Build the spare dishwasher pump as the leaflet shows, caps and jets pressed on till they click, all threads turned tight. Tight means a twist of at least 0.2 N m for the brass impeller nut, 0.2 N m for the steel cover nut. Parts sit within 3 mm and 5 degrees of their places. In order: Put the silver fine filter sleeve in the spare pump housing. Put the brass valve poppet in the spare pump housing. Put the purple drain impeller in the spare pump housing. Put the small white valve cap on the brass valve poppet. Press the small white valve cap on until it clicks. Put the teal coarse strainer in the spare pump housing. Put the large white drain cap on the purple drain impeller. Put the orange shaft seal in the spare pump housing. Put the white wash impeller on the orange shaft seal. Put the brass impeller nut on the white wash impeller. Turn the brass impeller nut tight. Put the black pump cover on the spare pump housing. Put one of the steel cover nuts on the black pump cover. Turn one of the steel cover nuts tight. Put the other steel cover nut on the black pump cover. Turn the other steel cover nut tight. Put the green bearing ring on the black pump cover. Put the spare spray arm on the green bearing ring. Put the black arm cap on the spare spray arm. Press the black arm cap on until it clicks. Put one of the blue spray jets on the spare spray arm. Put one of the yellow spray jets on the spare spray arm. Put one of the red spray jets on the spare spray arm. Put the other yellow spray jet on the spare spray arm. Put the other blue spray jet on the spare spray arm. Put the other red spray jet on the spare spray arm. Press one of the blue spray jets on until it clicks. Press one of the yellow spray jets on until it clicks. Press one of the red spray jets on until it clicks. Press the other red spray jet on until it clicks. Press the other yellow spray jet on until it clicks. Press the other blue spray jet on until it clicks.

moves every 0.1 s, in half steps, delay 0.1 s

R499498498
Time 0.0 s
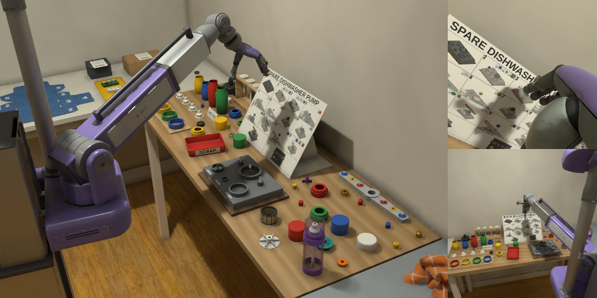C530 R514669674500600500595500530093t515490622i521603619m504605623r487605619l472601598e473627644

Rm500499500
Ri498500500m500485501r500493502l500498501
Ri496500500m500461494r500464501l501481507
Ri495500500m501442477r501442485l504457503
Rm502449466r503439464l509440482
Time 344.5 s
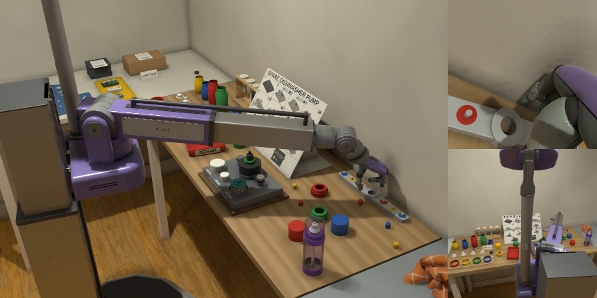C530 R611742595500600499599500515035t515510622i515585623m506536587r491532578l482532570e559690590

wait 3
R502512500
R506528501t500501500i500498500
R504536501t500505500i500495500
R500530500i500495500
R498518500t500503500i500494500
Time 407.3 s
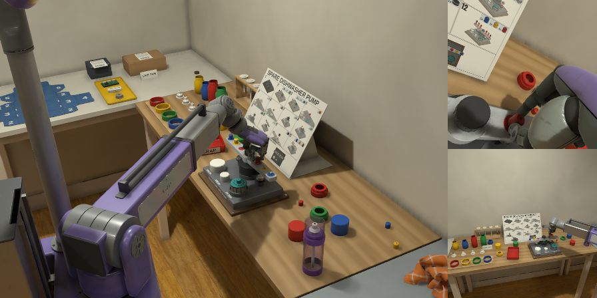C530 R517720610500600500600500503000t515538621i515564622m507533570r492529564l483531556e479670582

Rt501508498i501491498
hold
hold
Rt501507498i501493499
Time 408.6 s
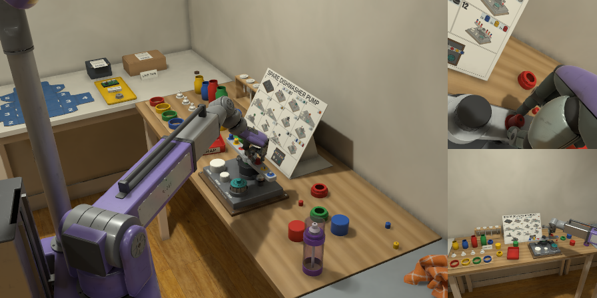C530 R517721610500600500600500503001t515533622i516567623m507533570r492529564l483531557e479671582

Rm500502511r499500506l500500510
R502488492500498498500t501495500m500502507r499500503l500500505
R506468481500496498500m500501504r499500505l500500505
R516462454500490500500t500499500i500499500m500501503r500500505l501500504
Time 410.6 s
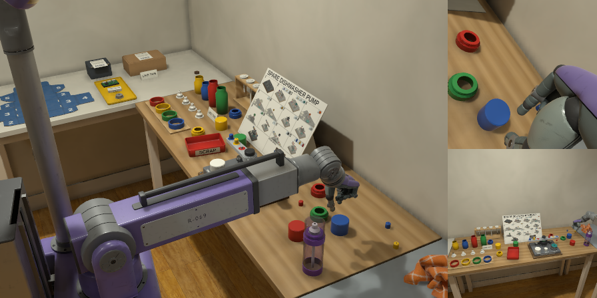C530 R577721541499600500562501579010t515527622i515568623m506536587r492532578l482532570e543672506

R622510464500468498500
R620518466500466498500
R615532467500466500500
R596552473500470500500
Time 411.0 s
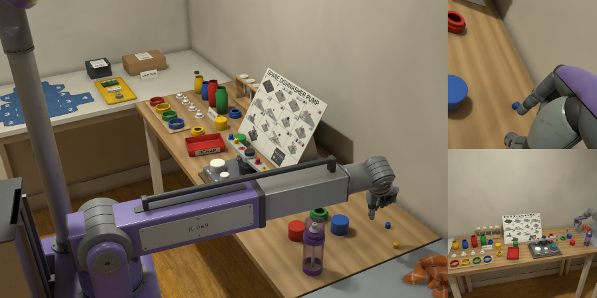C530 R602725534499600500542500591010t515527622i515568623m506536587r492532578l482532570e573675499

R565574481500474498500
R533576489500482498500
R511564494
R500540498
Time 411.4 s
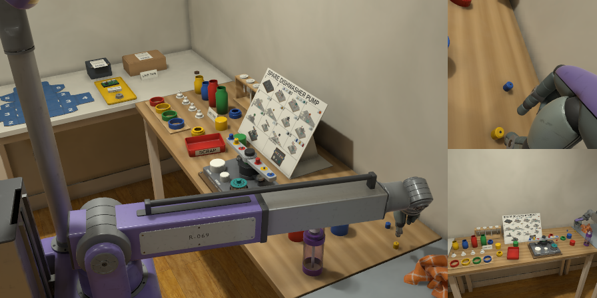C530 R614739530499600500526500596010t515527622i515568623m506536587r492532578l482532570e586688497

hold
R498502500
hold
hold
R498514498
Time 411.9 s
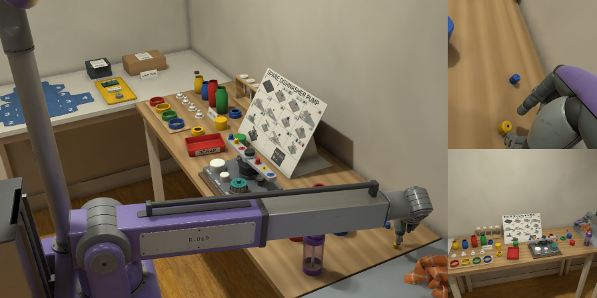C530 R614743530500600500526500596010t515527622i515568623m506536587r492532578l482532570e586690497

R498528498t500502500i499501500
R498534500t500506500i500498500
R498528500
R498516500t500505500i500497500
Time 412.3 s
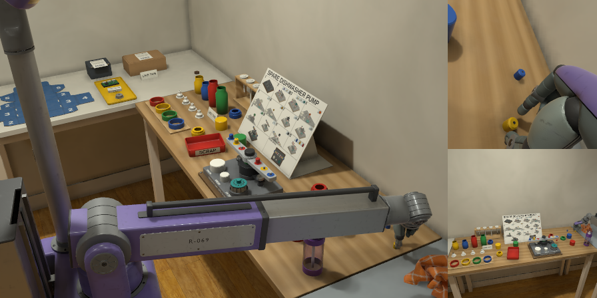C530 R614749531500600500527500596007t515530622i515568623m506536587r492532578l482532570e586696497

Rt500504500i500497500
Rt500504500i500497500
Rt500504500i501496499
R498498498t500504500i501495499
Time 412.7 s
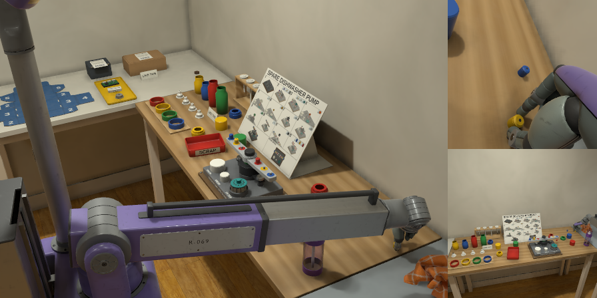C530 R614750531500600500527500596000t515535622i515564623m506536587r492532578l482532570e586696497

Rt500501499i500499500
Rt501506497i501495499m500499498r500499498l501500499
Rt501510496i501490498m500498496r500499496l501499496
Rt501510496i501489498m500498496l502499496
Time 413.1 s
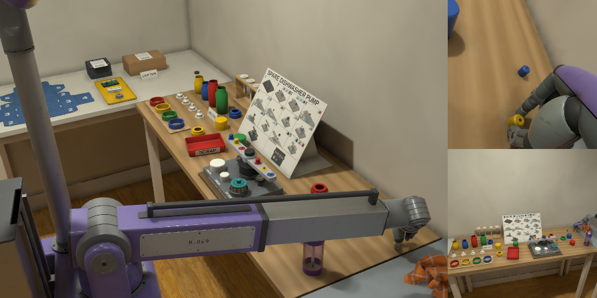C530 R614750531500600500527500596000t515536621i516563622m506536586r492531578l482532570e586697497

Rm500498496r500499496l502499496
Rt501510496i502489497m500498496r500499496l502500496
Rt501511496m501499496r500499496l501499496
Rm501499496r500499496l501499496
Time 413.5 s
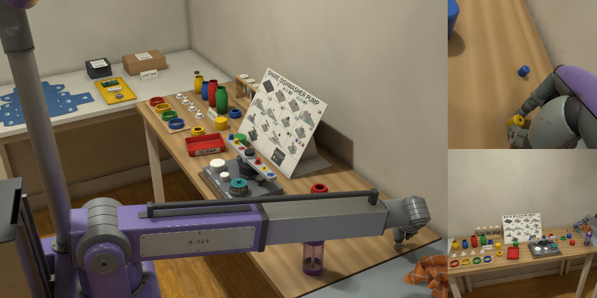C530 R614750531500600500527500596000t515536621i516562622m506533581r492530573l484531564e586696497

R498484500i501490498m500499496r500499496l500499496
R498460500m500499496r500499496
R492434511m500499496r500499496
R484416529m500499496r500499496l500501498
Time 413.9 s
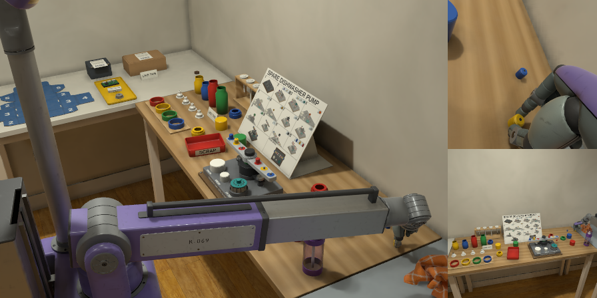C530 R614745531500600500527500596000t515537621i516562622m507532576r492529569l483530559e585690498

R471416559
R458430585m500500497r500500496
R448452602500502500500
R445466609
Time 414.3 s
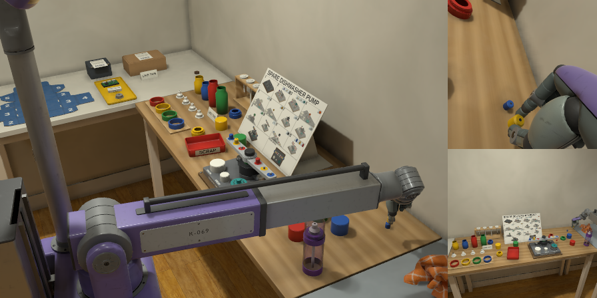C530 R608730544500600500527500596000t515536621i516562622m507532572r492528565l483531557e578678511

R440474610m500501498r500501498l501500500
R435476607502502500500
R424476599
R414476588
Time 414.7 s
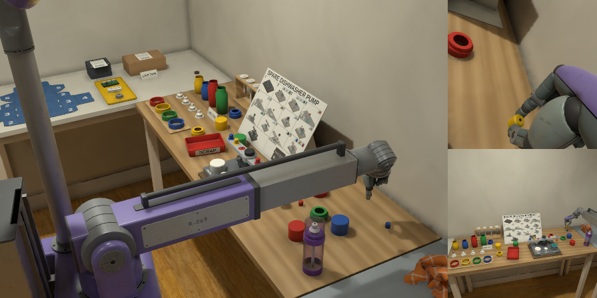C530 R595725567500600500528500596000t515536621i516562622m507533570r492529564l483531557e566674530

R404478578
R395478570500502500500
R389478561
R385478550
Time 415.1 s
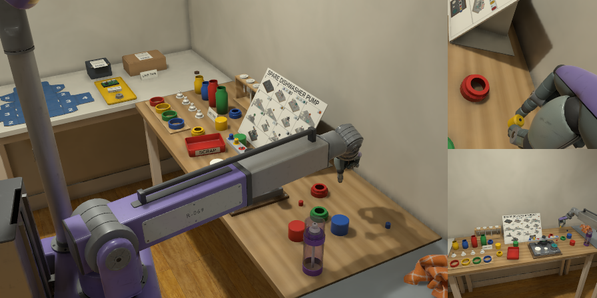C530 R575721583500600499529501596000t515536621i516562622m507533570r493529564l483531556e547671543

R381478543502500500500
R378480536
R377482532502502500500
R377482530
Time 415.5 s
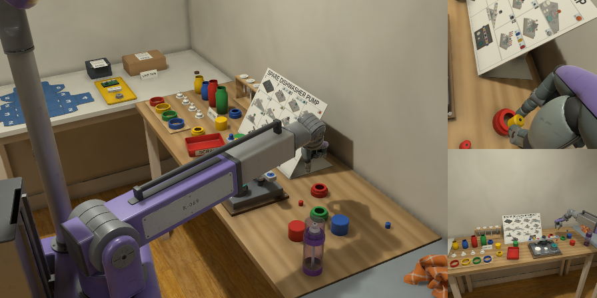C530 R551718592500600500530500595000t515536621i516562622m507533570r493529564l483531556e524668548

R382484528
R390488528500500502500
R412496522
R440508514
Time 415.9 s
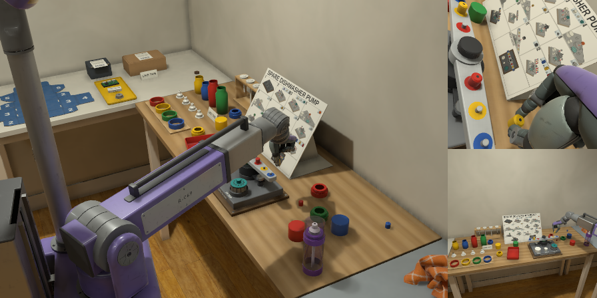C530 R528715599500600500531500595000t515536621i516562622m507533570r493529564l483531556e505666552

R468512506
hold
R498500498
Rt502510497
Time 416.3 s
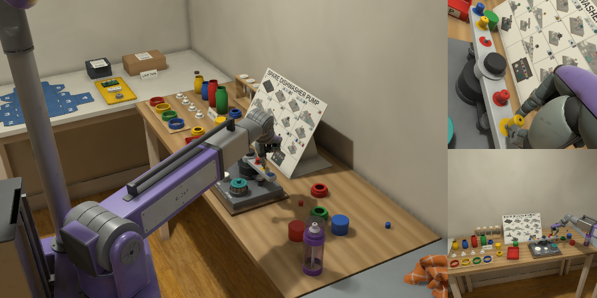C530 R522717600500600500531500595000t515536621i516562622m507533570r493529564l483531556e501668553

R498498498
hold
Rt502512496
R500500498
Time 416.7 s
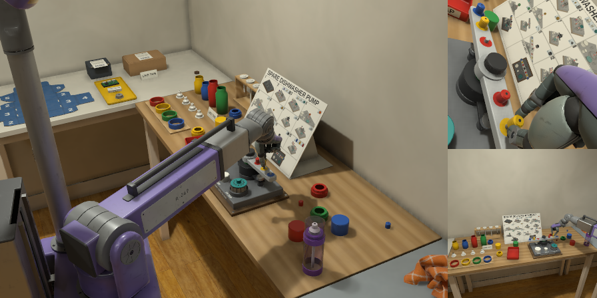C530 R522717600500600500531500595000t516536622i516561622m507533570r493529564l483531556e501668553

R502504498
R502508498
R500506498
R498504498
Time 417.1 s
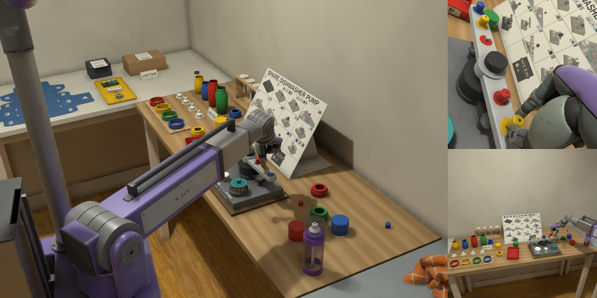C530 R522718600500600500531500595000t516536622i516561622m507533570r493529564l483531556e502669553

R498504498
R500504498
R500504498
R500504498
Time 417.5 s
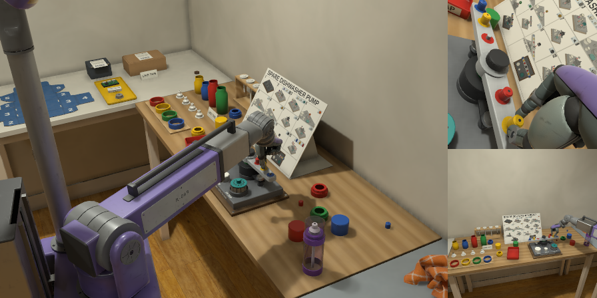C530 R522720600500600500531500595000t516536622i516561622m507533570r493529564l483531556e502670553

R498504498
R498502498
hold
hold
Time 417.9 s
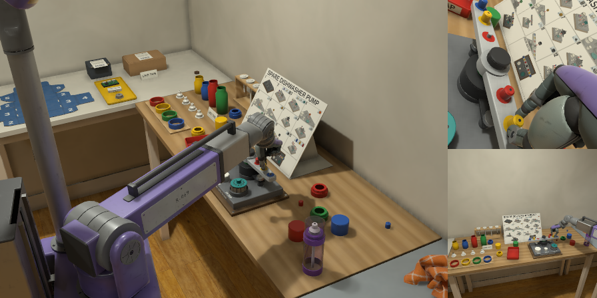C530 R522721600500600500531500595000t516536622i516561622m507533570r493529564l483531556e501671553

Rt501509497i501494499
Rt500503499i500498500r500500499
Rt500499500i500501500r500500501
Rr499500500
Rt500499500i500501500r500500499
Rt500499500r500500499
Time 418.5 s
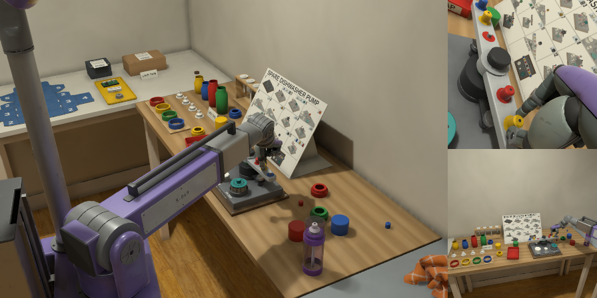C530 R522721600500600500531500595000t516534622i516562622m507533570r492529565l484531557e501671553

Rt500497500i499503501
Rt500493500i499507501m500500504r500500503l500500502
Ri500505501m500501505r499501507l499500508
Ri500503500m500502511r499501505l499500507
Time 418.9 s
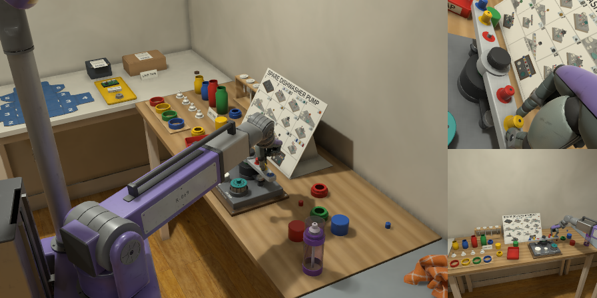C530 R522721600500600500531500595005t516529622i515567623m507533572r493529566l483531558e501671553

Rm500501506l499501509
R507488497500502500500m500500508r500501503
R519470498500506500500m499502507l500501505
R548468496500518500500r499501503l501501504
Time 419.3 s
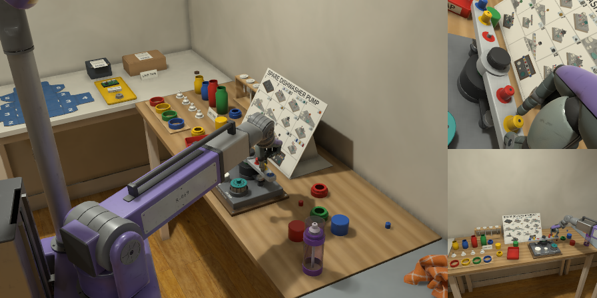C530 R523719600500600500532500595009t516527622i515568623m507534582r492530573l482531567e503669553

R586482491500534500500r499501503
R617498490500546500500m500501502
R631510488500552498500r500500502l500501502
R635518487500554498500
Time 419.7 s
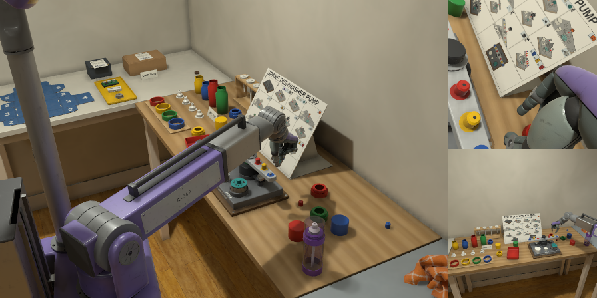C530 R541717599499600500554501584010t516527622i515568623m506536586r491531577l482532570e515668555

R638520484500554498500
R635522479500554498500
R633524470500554498500
R629526459500554498500
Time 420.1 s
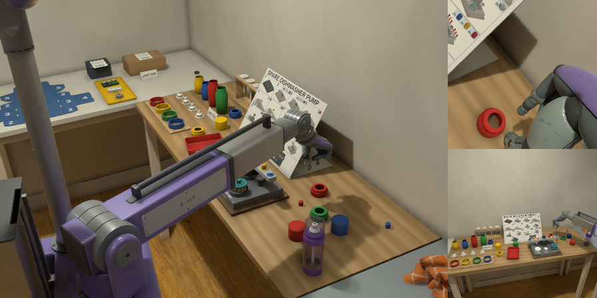C530 R569721596499600500581501559010t516527622i515568623m506536587r491531578l481532571e533672559

R622526446498554498500
R613526430498556498500
R604528413498556498500
R590530400500554498500
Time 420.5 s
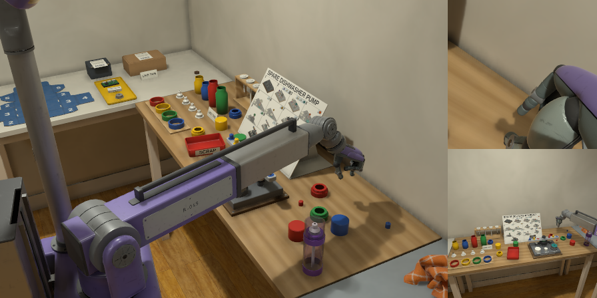C530 R593727584499600500597501524010t516527622i515568623m506536587r491531578l481532571e550677557

R578532390500554498500
R568536392498552498500
R560542400498548500500
R545546423498538500500
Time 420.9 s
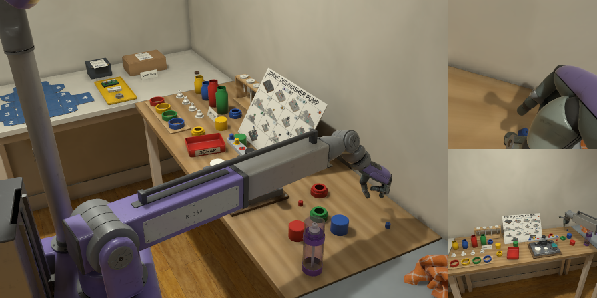C530 R609734563500600501599500488010t516527622i515568623m506536587r491531578l481532571e562683547

R524546456498522500500
R506536481
R499516494
hold
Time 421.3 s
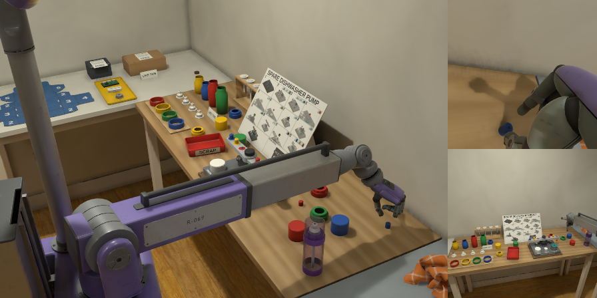C530 R614743555500600500597500474010t516527622i515568623m506536587r491531578l481532571e565690545

hold
R498498498
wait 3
R498506498
R499520496
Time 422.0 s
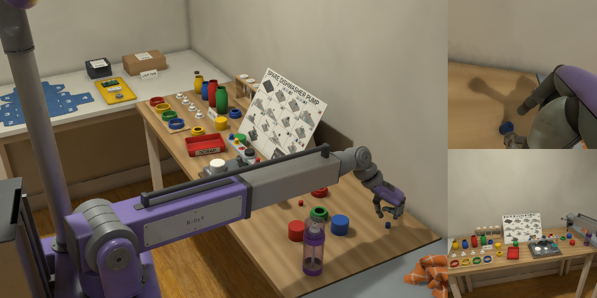C530 R614744555500600500597500474010t516527622i515568623m506536587r491531578l481532571e565691545

R499530496t499504500i500495500
R499530494t499506500i500494499
R499522496i501494499
Rt500505500
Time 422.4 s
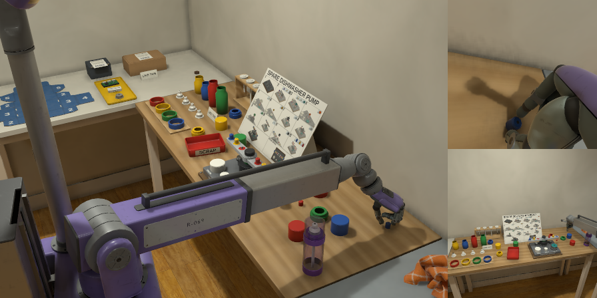C530 R614750554500600500597500474003t515532622i516562622m506536587r491531578l481532571e565696545

R498500498t500505500i500501500
R498498498t500505500i499502501
R498498498t500503498m500500499l501500500
Rt501505497i501495499m500499496r500499496l502500497
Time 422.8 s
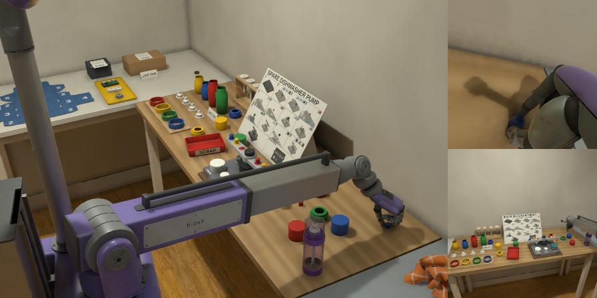C530 R614750554500600500597500474000t515536622i515565623m506536587r491531578l481532571e565696545

Rt501508496i501492498m500498496l502499496
Rm500498496r500499496
Rt501508497i501493498m500498496r500499496l502499496
Ri501493499m500498496r500499496l502500496
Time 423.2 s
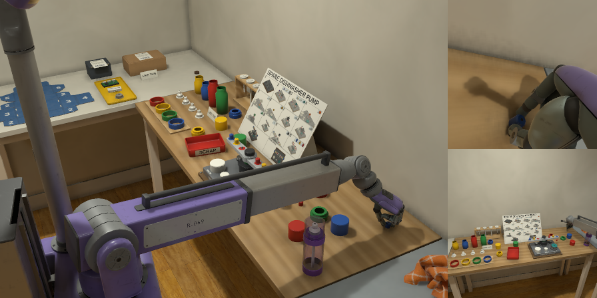C530 R614750554500600500597500474000t515537621i516563622m506534582r492530574l482531566e565696545

Rm500499496r500499496l502500496
Rt501507498m501499496r500499496l501500496
Rt501509498i502490498m501499496r500499496l501499496
Rt501511498m500499496r500499496
